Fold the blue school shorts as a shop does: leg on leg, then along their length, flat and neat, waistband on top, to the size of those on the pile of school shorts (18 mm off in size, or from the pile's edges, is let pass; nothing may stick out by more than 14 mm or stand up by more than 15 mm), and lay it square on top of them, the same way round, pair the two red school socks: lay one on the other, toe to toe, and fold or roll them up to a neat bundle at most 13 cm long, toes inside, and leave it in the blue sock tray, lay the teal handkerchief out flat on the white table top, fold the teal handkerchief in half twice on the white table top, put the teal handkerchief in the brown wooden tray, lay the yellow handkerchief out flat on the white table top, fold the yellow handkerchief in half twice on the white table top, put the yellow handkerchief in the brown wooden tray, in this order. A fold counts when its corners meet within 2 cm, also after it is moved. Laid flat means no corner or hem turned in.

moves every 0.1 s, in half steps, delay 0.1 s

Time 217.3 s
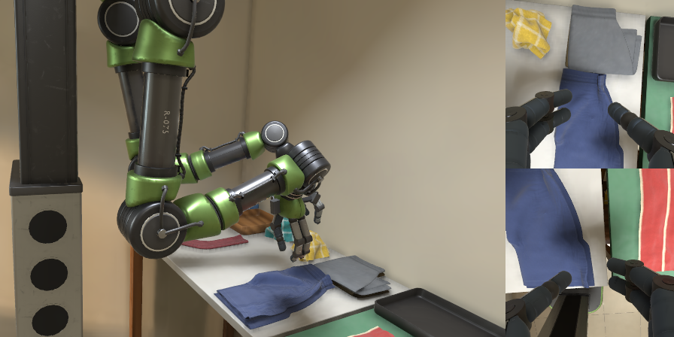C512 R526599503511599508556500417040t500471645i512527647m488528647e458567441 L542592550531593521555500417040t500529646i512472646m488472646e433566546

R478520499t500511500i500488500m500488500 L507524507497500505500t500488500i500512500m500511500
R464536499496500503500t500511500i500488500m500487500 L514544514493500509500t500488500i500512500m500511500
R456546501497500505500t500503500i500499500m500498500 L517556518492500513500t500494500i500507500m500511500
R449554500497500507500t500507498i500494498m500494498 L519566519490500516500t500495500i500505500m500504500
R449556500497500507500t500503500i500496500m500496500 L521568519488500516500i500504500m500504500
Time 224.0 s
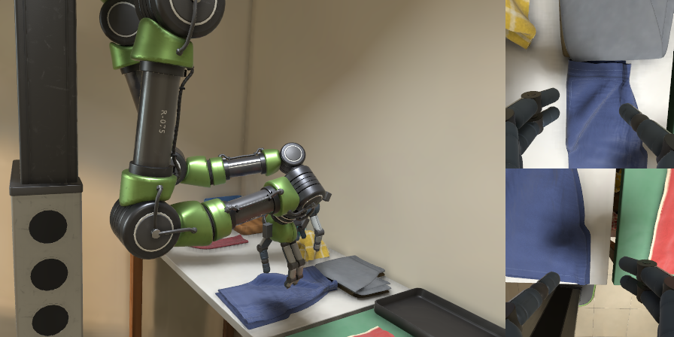C512 R521612500506600504565499424066t500458645i512540647m488542646e455567440 L543611557514598510545502411066t500542645i512458646m488459647e443564550

R540444512502494498500 L452440519505506493500
R541444514502494498500 L454442519505506495500
R534452511502494498500 L460452516505506495500
R526464508 L470462513
R515480504 L481478507
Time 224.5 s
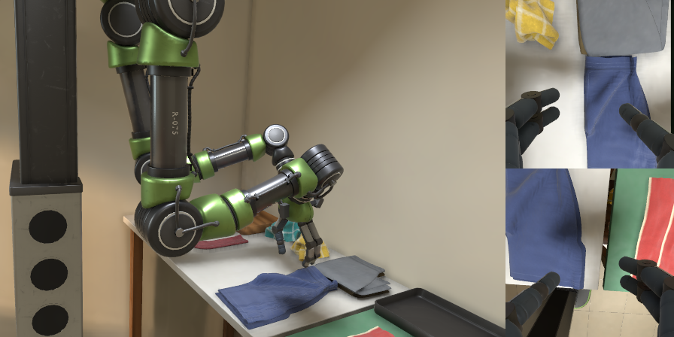C512 R530601503508600506569498427066t500458645i512540647m488542646e464568445 L533599561520597513541504409066t500542645i512458646m488459647e435566549

L490488502
hold
hold
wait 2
R507496505504492489500t500504500i500496500m500496500 L505496505509510493500t500496500i500504500m500504500
R520494511507482479500i500497500m500497500 L512492512518520485500i500503500m500503500
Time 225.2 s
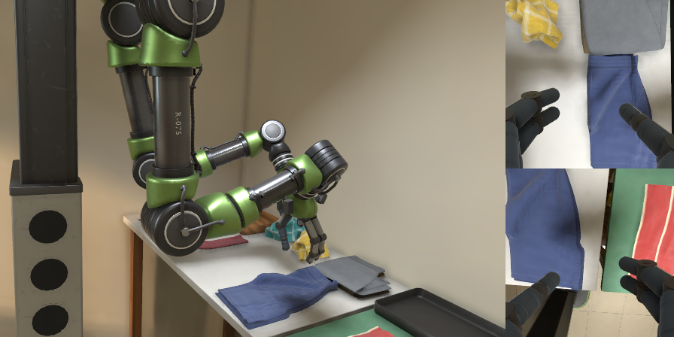C512 R531600504508599506569498428066t500458645i512540647m488542646e467568447 L532597561520597513541504409066t500542645i512458646m488459647e433566549

R538492521513468466500t500513498i500490499m500490499 L522488523530536473500t500487498i500510499m500510499
R549492527516458457500t500503500i500498500m500498500 L529484530539548466500t500497500i500502500m500502500
R553486532517450449500t500511498i500491499m500491499 L533478531547556463500t500501500i500501500
R550482535516448447500t500496501i500502500m500502501 L532474525549558464500m500498500
R544478534514446445500i500503500 L531468518549558464500
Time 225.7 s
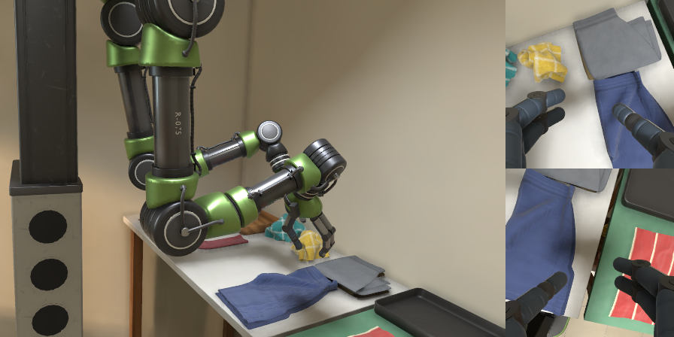C512 R540598508529594519582486444050t500467645i512533646m488534646e466568447 L537594566542587525518519403054t500535645i512464646m488464647e430567549

R542474534512444446500 L528466512549558466500
R535472533510444446500 L525464506552560468500
R531470534510444446500 L522464501552560470500
R523470533506442448500 L517464493552562470500
R517470534504442449500 L512466486552562472500
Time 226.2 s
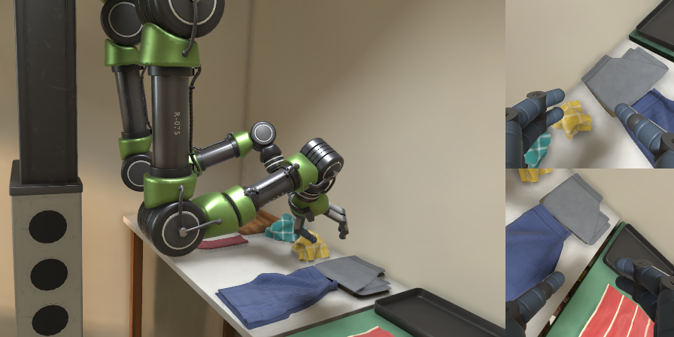C512 R549593516550575543586455477056t500463645i512536646m488536647e465568446 L545587569573562528486553417056t500537645i512464646m488464646e426567548

R509470533502442449500 L507468481553562474500
R505472532500442447500 L505468477553560476500
R498474527498440448500 L498472472553560478500
R494476525496438448500 L493476469556562479500
R487480522492438451500 L487482466556562481500
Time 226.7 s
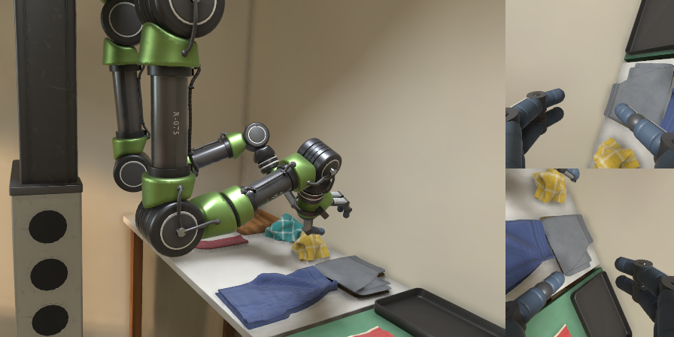C512 R552586524551554567565425511056t500463645i512536646m488536647e465568446 L547580565592538509469584454056t500537645i512464646m488464646e421568546

R485484519491438451500 L482486464556562483500
R480486515489440451500 L476492463556562485500
R480490513489442455500 L475494465552560486500
R483492509491458469500 L480498475537542490500
R490496503 L488498486519522495500
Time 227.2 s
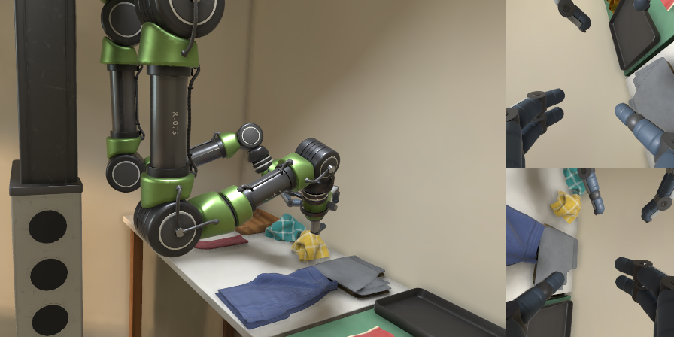C512 R549582528533543584524410537056t500463645i512536646m488536647e464568445 L544577557593529479472596507056t500537645i512464646m488464646e417568545

R496498501499494494500
hold
hold
hold
hold
hold
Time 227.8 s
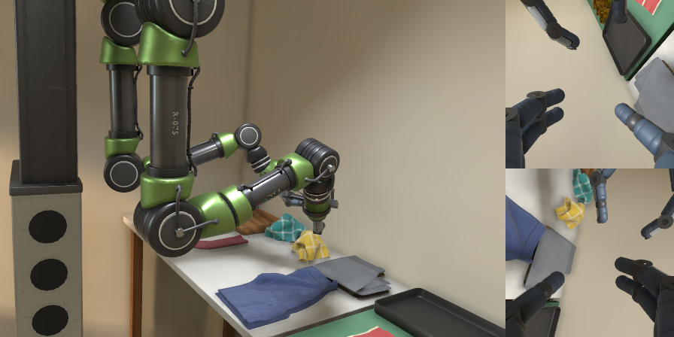C512 R548582529529543586513410541056t500463645i512536646m488536647e464568445 L542577555591529472475595518056t500537645i512464646m488464646e416568545

R490500500494480485500 L486504488518520497500
R480502499487458470500 L472508478538542494500
R473506496482442458500 L460514474554558494500
R472510492479438457500 L454516475558562493500
R474512488477438455500 L448522478558562495500
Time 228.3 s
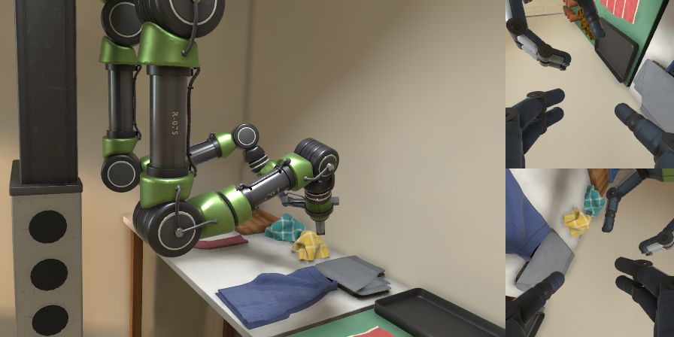C512 R545583529515545588488413547056t500463645i512536646m488536647e464568445 L538578551584534458485589542056t500537645i512464646m488464646e414568544

R475516484475438455500 L446524480558562497500
R476518477473438458500 L444528488559562499500
R479522471469438458500 L441532495557562501500
R485524466467438458500 L440534503557562503500
R488526461465438459500 L439532509559560503500
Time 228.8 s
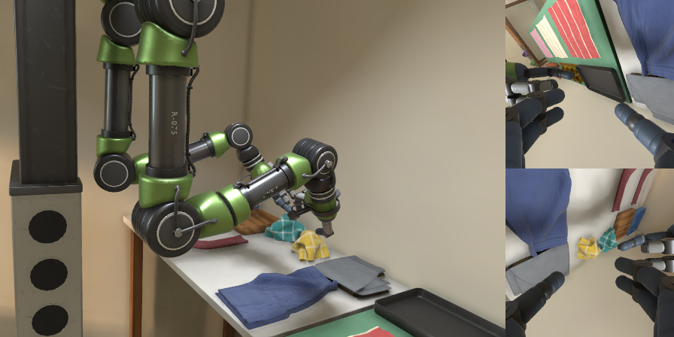C512 R540587524493561579440434545056t500463645i512536646m488536647e463568445 L526585548561555443514563576056t500537645i512464646m488464646e410567543

R491526457466440461500 L438532518559560505500
R495526452464440461500 L437532524560560507500
R502524447462440463500 L438530532558560509500
R508522444458440464500 L437528538558560511500
R513518441456440464500 L438526546559560513500
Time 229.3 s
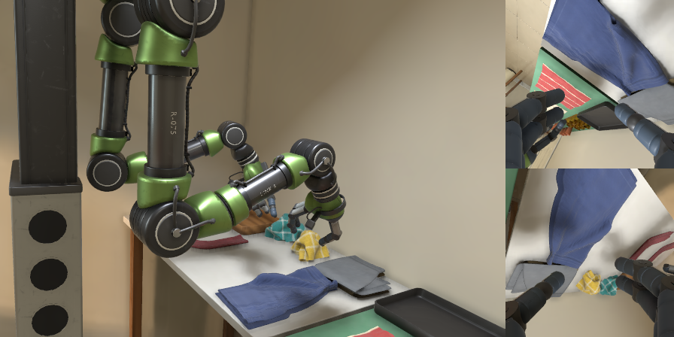C512 R538593514483583554409466524056t500463645i512536646m488536647e463568444 L512592553534581452549529582056t500537645i512464646m488464646e406567542

R517516439456442464500 L439520550561560513500
R523510436454442464500 L442514557561560515500
R527506435454444466500 L446510559559556515500
R524502444459452472500 L454504554549548515500
R520500457468464478500 L466502542538536512500
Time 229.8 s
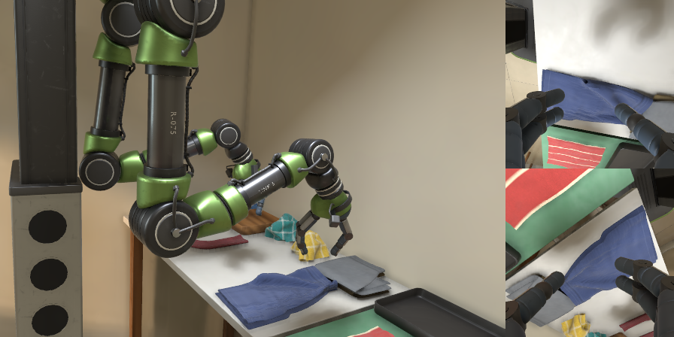C512 R543597500491598517401493488056t500463645i512536646m488536647e462568444 L499597566509598483580503560056t500537645i512464646m488464646e402566541

R512500474480478487500 L480500525524522509500
hold
L494500503
hold
hold
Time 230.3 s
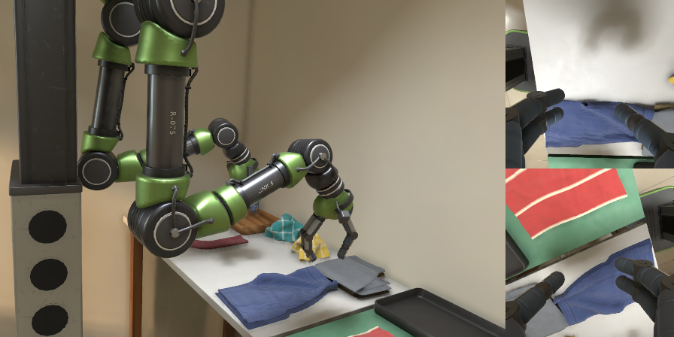C512 R546597495497600504403498476056t500463645i512536646m488536647e462568444 L496597570503600496587500550056t500537645i512464646m488464646e400566540

hold
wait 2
L499500496
hold
hold
L498498498
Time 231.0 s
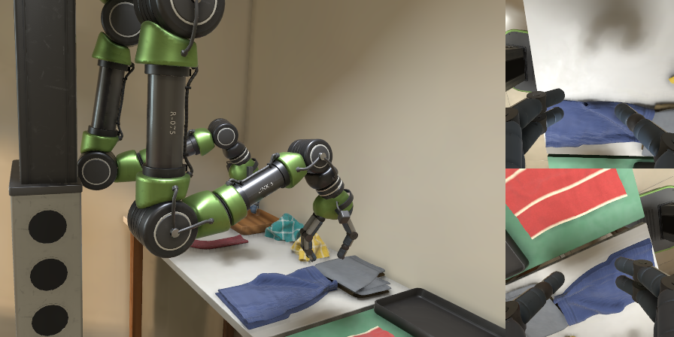C512 R546597495497600504403498476056t500463645i512536646m488536647e462568444 L496597570503600496587500550056t500537645i512464646m488464646e400566540

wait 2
R498502498 L498502500
R498514498e500516500 L498514500e500516500
R498532498e500534500 L498532500e500534500
R498550498e498550498 L498552498e498550500
R498562498e498554498 L498562498e498554498
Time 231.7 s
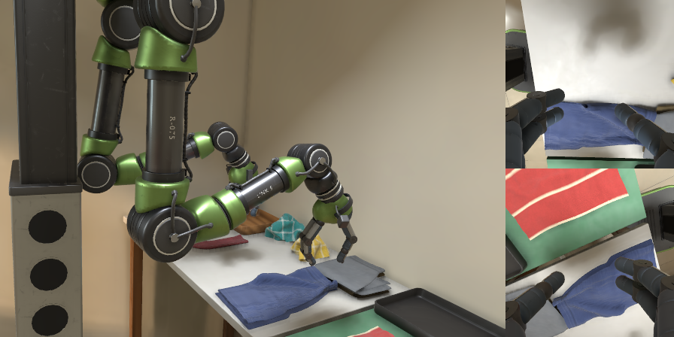C512 R546601495497600504403498476056t500463645i512536646m488536647e462570444 L496601570503600495587500550056t500537645i512464646m488464646e400568540

R498562500e498554498 L498562498e498554498
R498558500e498554498 L498558498e498554500
R498554500e500554500 L498554500e500554500
R498552498e500554500 L498552500e500554500
R498548498e500554500 L500546500e502554500
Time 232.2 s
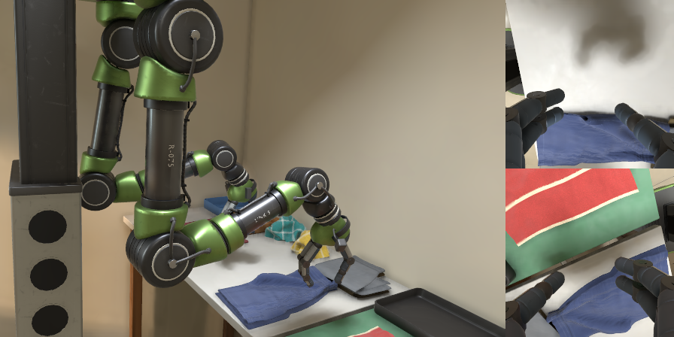C512 R546614495497600504403498476056t500463645i512536646m488536647e461581443 L496614570503600495587500550056t500537645i512464646m488464646e399580540

R498536498e502550502 L500536498e504552501
hold
hold
hold
hold
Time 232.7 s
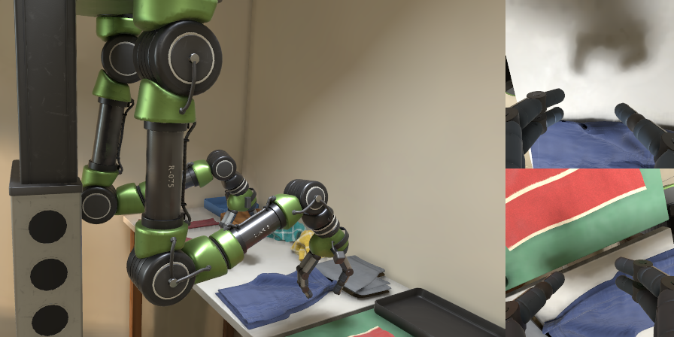C512 R546619495497600504403498476056t500463645i512536646m488536647e462590444 L496619570503600496587500550056t500537645i512464646m488464646e400589540

hold
hold
R495502505 L503502493
R488506512500498498500 L508504485
R479510521500494498500 L514510472
R472512529500490498500 L519512463
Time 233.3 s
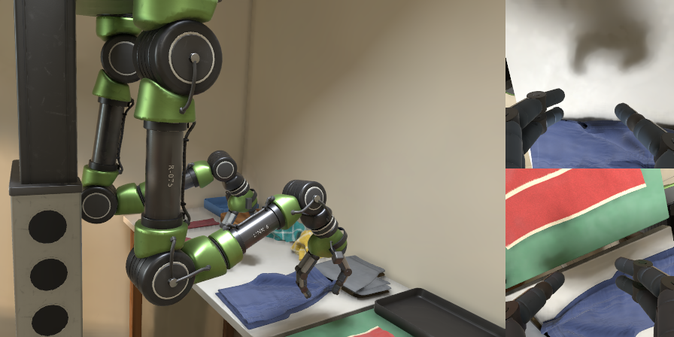C512 R545620497497600504403498475056t500463645i512536646m488536647e462590443 L497620569503600495587500550056t500537645i512464646m488464646e400588540

R469514533500490500500 L522514458
R467514533500490500500 L524514456502500500500
R467516535500490500500 L524516456
R467516535500488500500 L524516456
R467516535500488500500 L524516456
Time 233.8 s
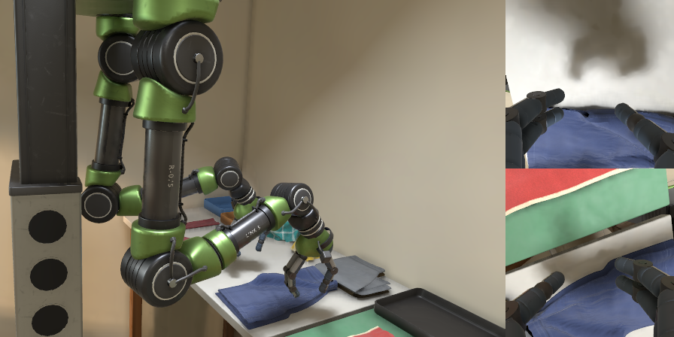C512 R538623504497600503405499468056t500463645i512536646m488536647e460590442 L502623560503600497587499550056t500537645i512464646m488464646e402589543

R469516533500488498500 L524516456500502500500
R469518533502486498500 L524518458
R469520533502484498500 L524518458
R469524533500482500500 L522522460500500500500
R472528531500482500500 L521526462
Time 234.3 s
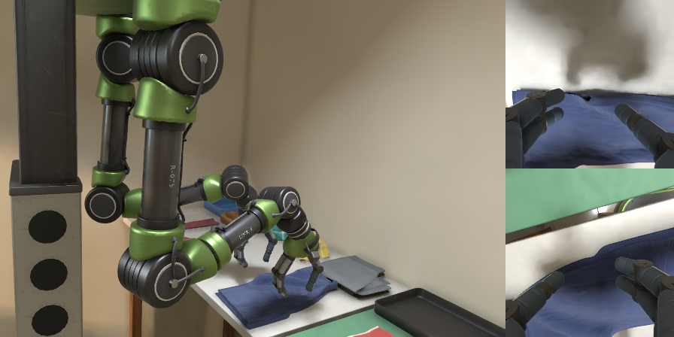C512 R532627511498600503409500459056t500463645i512536646m488536647e460590440 L507627551502600497587500549056t500537645i512464646m488464646e406589545

R476532528 L517534467
R480538525 L516538471500500500500
R485542519500498500500 L511544478
R490546512 L506544487
R495540507 L503540493
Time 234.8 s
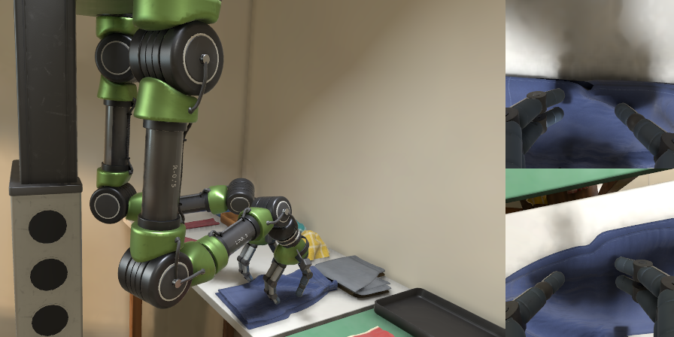C512 R528635517498600503412499452056t500463645i512536646m488536647e460590440 L511635545502600497587500549056t500537645i512464646m488464646e409590546

R496532503 L500530498
R498518500 L498518498
R498508498
hold
hold
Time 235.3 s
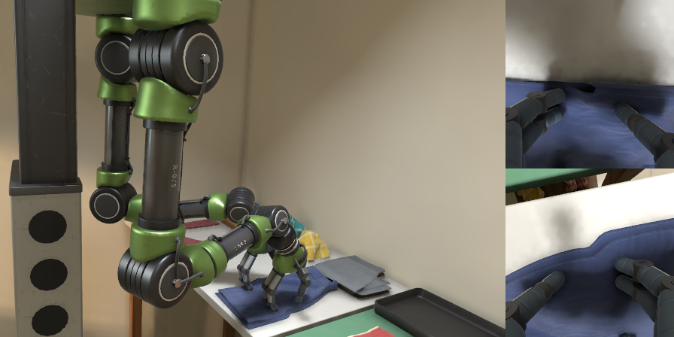C512 R527640518498600503412499452056t500463645i512536646m488536647e461590439 L511640544502600497587500549056t500537645i512464646m488464646e409590546

Lt500501501i500499501
Ri500501501
R498504498 L498504500i500498501
R498506498m500500499 L498506500
Rt500499500 Lm500499501
Ri500502500
hold
Rm500501501 Li500497501
Ri500503501 Lt500501500
Rt500504500i500497501m500496501 Lt500496500i500503501m500504500
Rt500505500i500496500m500495500 Lt500495500i500505500m500505500
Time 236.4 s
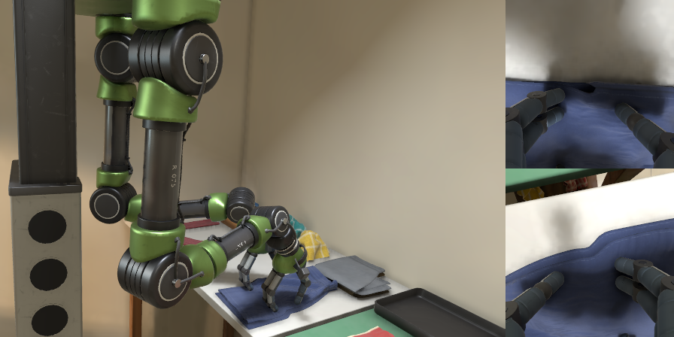C512 R527640517498600503412499452057t500462645i512536646m488536646e461590440 L511640544502600497587500549056t500537646i512464647m488464647e410590546

Rt500505500i500495500m500495500 Lt500495500i500505500m500505500
Rt500505500i500495500m500495500 Lt500494500i500505500m500505500
Rt500505500m500495500 L500506500t500494500i500505500m500505500
Rt500505500i500496500m500495500 Lt500494500i500505500m500505500
Rt500505500i500496500m500495500 Lt500494500i500505500m500505500
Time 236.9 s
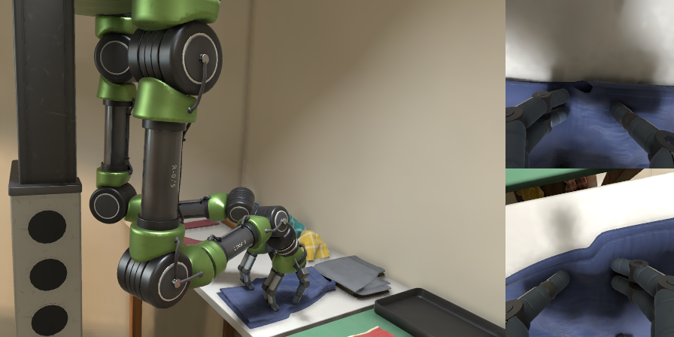C512 R527640517498600503412499452045t500469645i512531646m488531647e461590440 L511640544502600497587500549044t500530646i512470646m488469647e410590546

Rt500505500i500496501m500495500 Lt500494500m500505500
Rt500505500i500496501m500495500 Lt500494500i500505501m500505500
Rt500505500i500496500m500495500 Lt500494500m500505500
Rt500505500i500495500m500495500 Lt500494499i500505500m500505500
Rt500505500m500495500 Lt500494500i500505500m500505500
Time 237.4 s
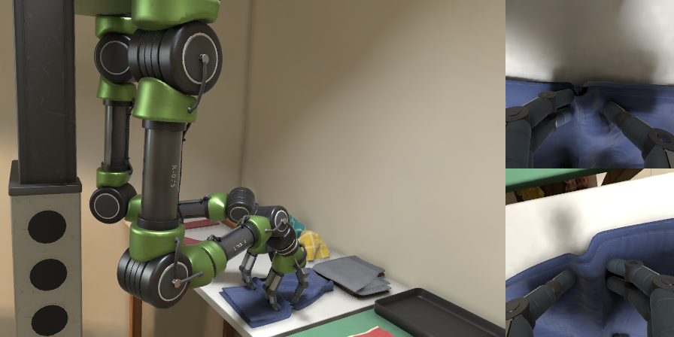C512 R527640517498600503412499452033t500476645i512526646m488526647e461590439 L512640544502600497587500549030t500523646i512475647m488475647e410590546

Rt500505500i500496500m500495500 Lt500494500i500505500m500505500
Rt500505500i500496500m500495500 Lt500494500i500505500m500505500
Rt500505500i500496501m500495500 Lt500494499i500505500m500505500
Rt500505500m500495500 Lt500493499i500505500m500505500
Rt500505500i500496501m500495500 Lm500505500
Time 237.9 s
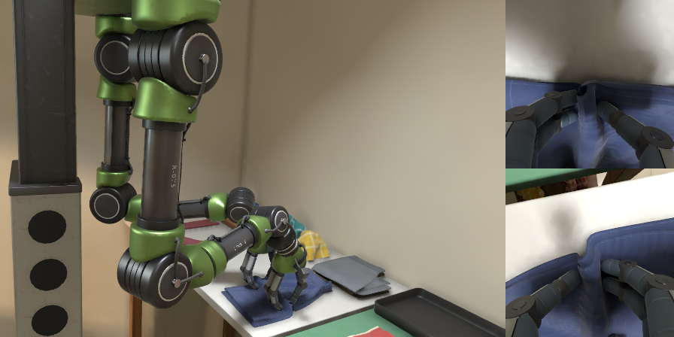C512 R527640518498600503412500452021t500482646i512520646m488520647e460590439 L512640544502600497587500549017t500515646i512481646m488481647e410590546

Rt500505500i500495500m500495500 Lt500495500i500504500m500505500
Rt500505500i500495500m500495500 Lt500495500i500504500m500505500
Rt500506500i500495500m500495500 Lt500494500m500505500
Rt500506500m500495500 Lt500499499i500504500m500505500
Rt500506499i500496500m500494499 Lt500500499i500505500m500506500
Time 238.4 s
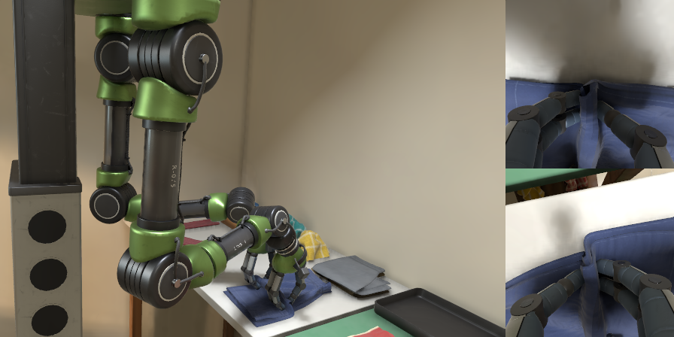C512 R527640518498600503412500452010t500488646i512515646m488515647e460590439 L512640544502600497587499549009t500511647i512485646m488485647e410590546

Rt500501499i500495500m500494499 Lm500506499
Rm500494500 Li500505500m500502499
Ri500494500m500499500 Li500505500
Rt500512495i500493497m500492497 Li500505500
Rt500523489i500485493m500485492 Lt500489495i500507497m500508497
Rt500529483i500480489m500478489 Lt500479489i500514493m500516493
Rt500527484i500480490 Lt500473484i500520490m500522490
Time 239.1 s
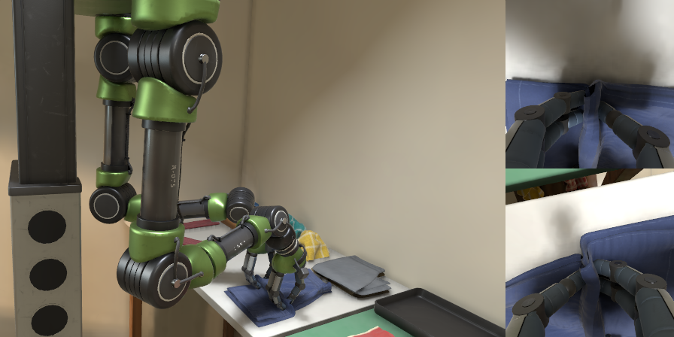C512 R527640517498600503412499452004t500491645i512511646m488512646e460590439 L511640544502600497587500549005t500511645i512490646m488489646e410590546

Rm500479490 Lt500475486i500519491
Ri500481491
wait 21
R500496498 L498496500
R500484498 L498484500
R502468500 L498468502
R502452500 L500452502
R502442500502500498500 L500444502
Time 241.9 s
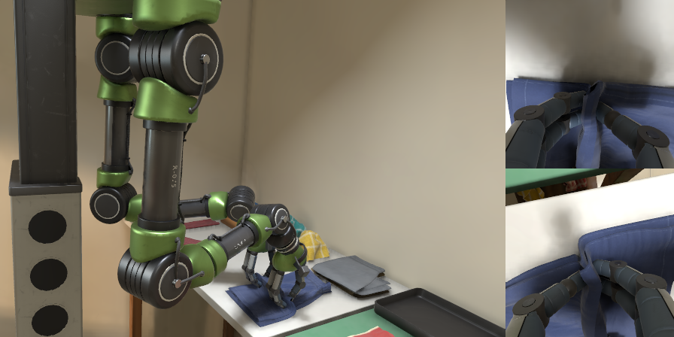C512 R527638518498600503412499452003t500491644i512511646m488512646e461590440 L512638544502600497587500549003t500510644i512490645m488490646e410590546

R502440498 L500440500502500498500
R502442500503500495500 L500442502503500495500
R504442499503498493500 L502442502505498495500
R504442501505498493500 L503442504505498493500
R507442503505498493500 L505442503505498493500
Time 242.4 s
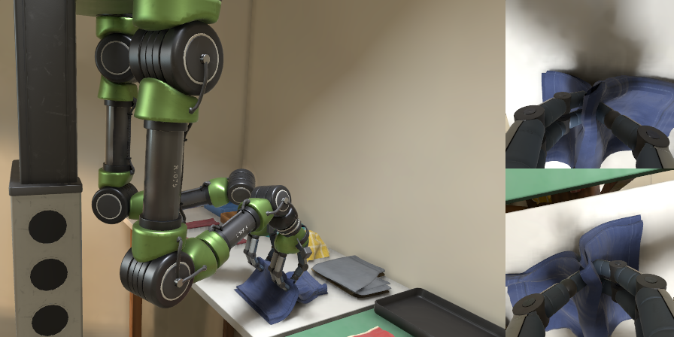C512 R528626518500600504412502452003t500491644i512511646m488512646e461590440 L512626544504600498587497549003t500510644i512490645m488490646e411590546

R507442503505500493500 L505442503505498493500
R509442503503500493500 L507444503505498493500
R510442502503500491500 L507444503505498493500
R510442502505498491500 L507442503505498493500
R511444504507498491500 L509442505505498491500
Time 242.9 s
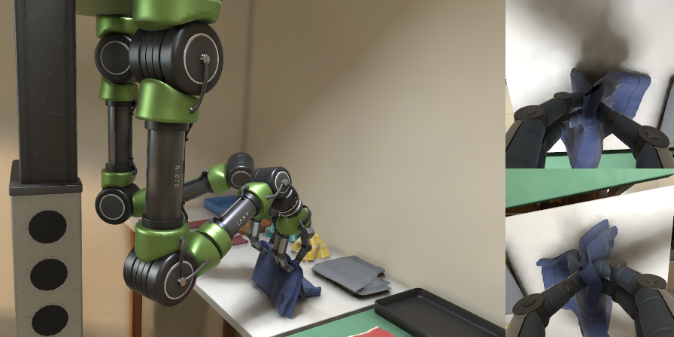C512 R530614519505600507413508451003t500492644i512511646m488512646e463590442 L514614545509600502586491551003t500510644i512490645m488490646e414590545

R513444504506498489500 L509444505507498491500
R515444506506498489500 L511444504506498489500
R517444506506498489500 L513446506506498489500
R517444507506498489500 L515446508506498489500
R520446509506498489500 L518448509506498489500
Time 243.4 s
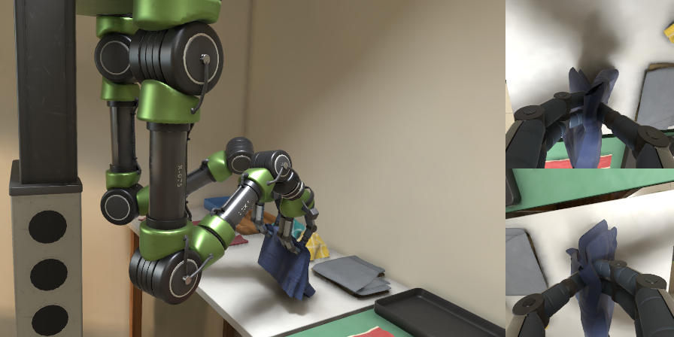C512 R533602520512599512415516451003t500492644i512511646m488512646e464590444 L517602546516599507584483551003t500510644i512490645m488490646e417590545

R524448511508498487500 L522448511508496489500
R528452512508498487500 L526452512508496487500
R533458515510498484500 L529458516508496487500
R537464519510498484500 L533464517510498484500
R542470522510498484500 L538470521510498484500
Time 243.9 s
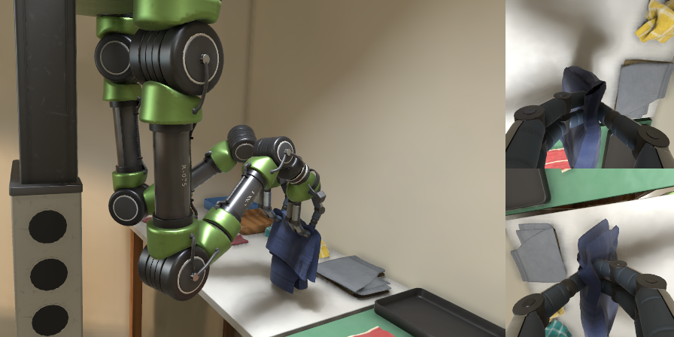C512 R539592523520596518417527450003t500492644i512511646m488512646e467590448 L522592549524596512581473552003t500510644i512490645m488490646e423590544

R544474524510498484500 L540476524510498484500
R544478526510498484500 L542478526508498485500
R545482528510500484500 L543482528508498487500
R545486528508500487500 L543486528508500487500
R547488527508500487500 L545490528510500486500
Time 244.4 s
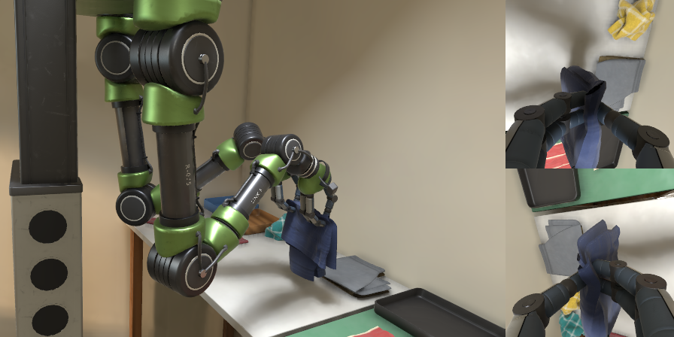C512 R548586528530592524421539452003t500492644i512511646m488512646e471590452 L531586554534592518577462551003t500510644i512490645m488490646e428589544

R549492527508498487500 L545494528508500487500
R549496529508500487500 L545496528508498487500
R549498529508500487500 L545498530508498487500
R547498529508500487500 L547498529508500487500
R547498529508500489500 L547500531508500489500
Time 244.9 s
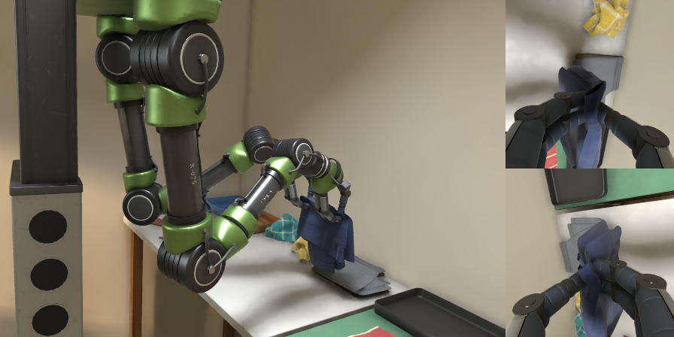C512 R559585535538588529425548454003t500492644i512511646m488512646e474589456 L541585560542588524573452549003t500510644i512491645m488491646e432589544

R547498529508500489500 L545500530506500489500
R547500529506500489500 L545500530506500489500
R547500529506500489500 L547500531506500489500
R547498531506500489500 L547500531506500489500
R545500530507500491500 L545500530506500489500
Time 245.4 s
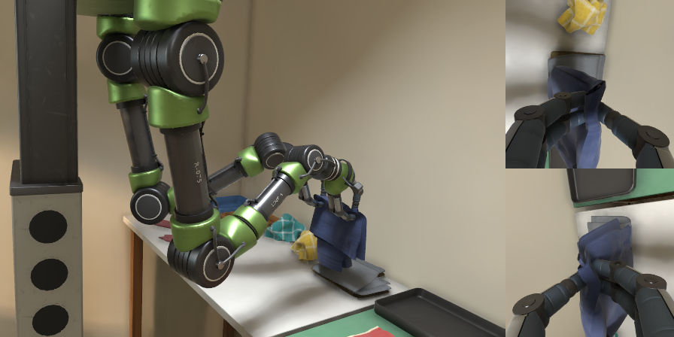C512 R569585541545583533430556456003t500492644i512511646m488512646e479588460 L552585567548583528569444547003t500510644i512491645m488491646e436588544

R538498525507500491500 L538500525505500491500
R529500518 L527500520505500493500
R516498510503500495500 L516498512
R507498505
R500498500
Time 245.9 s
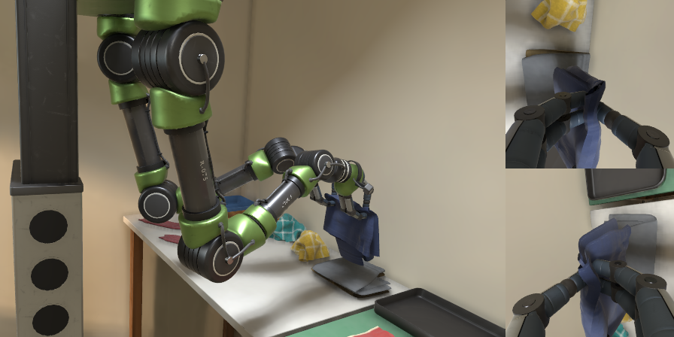C512 R577585546549579536433561458003t500492644i512511646m488512646e482587463 L560585572553579531566439544003t500510644i512491645m488491646e440587545

hold
hold
hold
hold
hold
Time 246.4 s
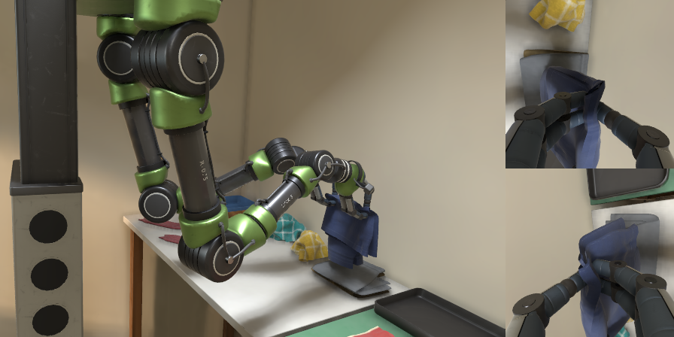C512 R578585547549579537433561459003t500492644i512511646m488512646e482587463 L560585572553579532565439544003t500510644i512491645m488491646e441587545

hold
hold
hold
hold
hold
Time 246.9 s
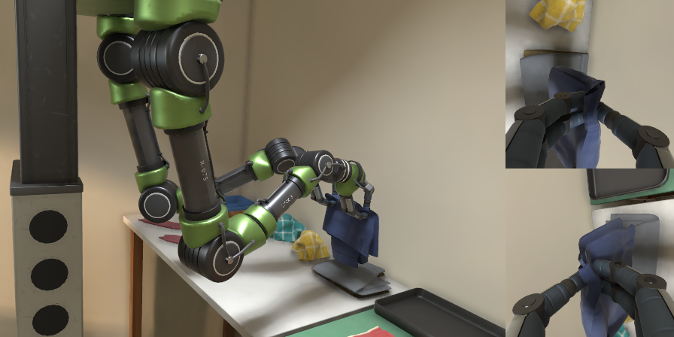C512 R578585547549579537433561459003t500492644i512511646m488512646e482587463 L560585572553579532565439544003t500510644i512491645m488491646e441587545

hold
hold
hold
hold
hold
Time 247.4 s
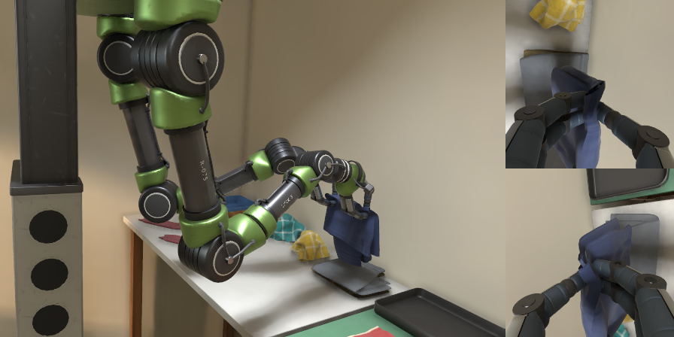C512 R578585547549579537433561459003t500492644i512511646m488512646e482587463 L560585572553579532565439544003t500510644i512491645m488491646e441587545

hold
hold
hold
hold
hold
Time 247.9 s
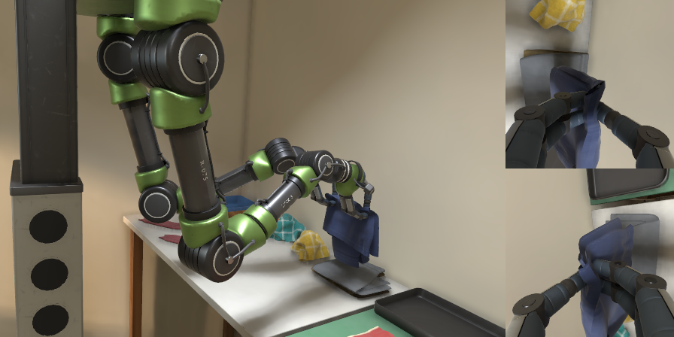C512 R578585547549579537433561459003t500492644i512511646m488512646e482587463 L560585572553579532565439544003t500510644i512491645m488491646e441587545

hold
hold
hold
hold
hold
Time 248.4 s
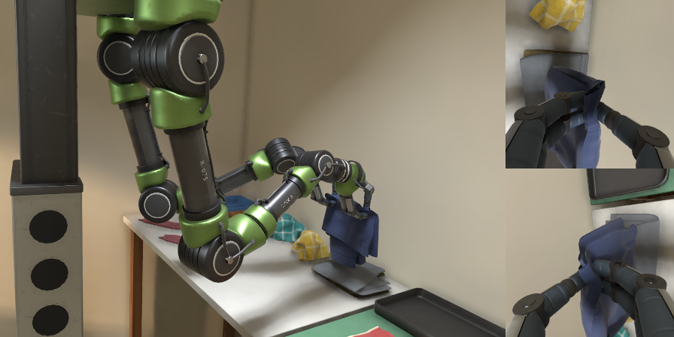C512 R578585547549579537433561459003t500492644i512511646m488512646e482587463 L560585572553579532565439544003t500510644i512491645m488491646e441587545

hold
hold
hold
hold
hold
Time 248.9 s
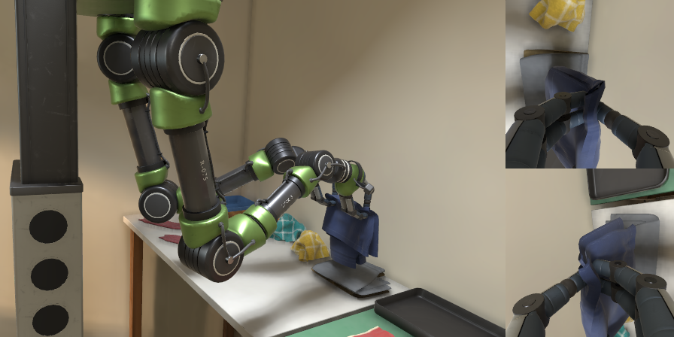C512 R578585547549579537433561459003t500492644i512511646m488512646e482587463 L560585572553579532565439544003t500510644i512491645m488491646e441587545

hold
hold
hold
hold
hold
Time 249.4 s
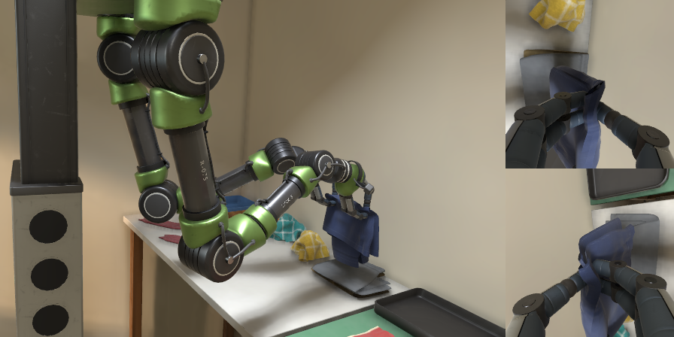C512 R578585547549579537433561459003t500492644i512511646m488512646e482587463 L560585572553579532565439544003t500510644i512491645m488491646e441587545

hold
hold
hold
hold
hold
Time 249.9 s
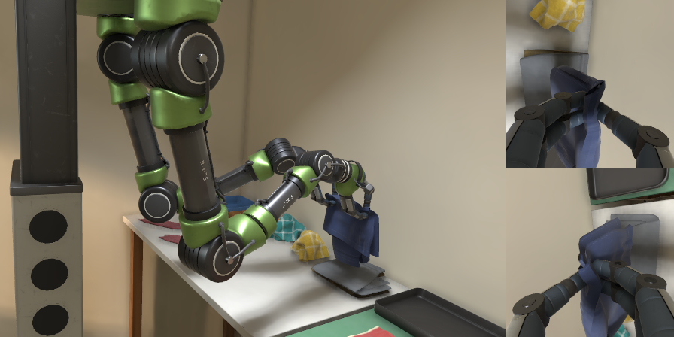C512 R578585547549579537433561459003t500492644i512511646m488512646e482587463 L560585572553579532565439544003t500510644i512491645m488491646e441587545

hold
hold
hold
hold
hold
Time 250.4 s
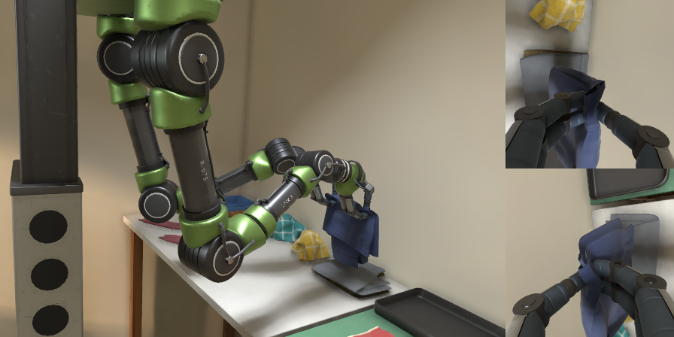C512 R578585547549579537433561459003t500492644i512511646m488512646e482587463 L560585572553579532565439544003t500510644i512491645m488491646e441587545

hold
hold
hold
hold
R503498504502500498500 L503498504500500498500
